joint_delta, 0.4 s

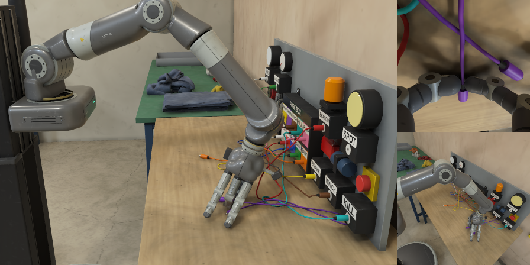R joints 17 63 -8 75 -14 73 69, 585 -214 5, -31 9 -95, -41 -91 4, 4, tips 0 -16 157, 30 125 157, 0 11 160, -30 119 162. Torso joints 797. Base. Camera 431 -1255 573, 6 95 -32, 100 -7 -1

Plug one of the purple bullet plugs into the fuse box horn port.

R499496498501498505499496t500509495i500490508m500484490r500492506
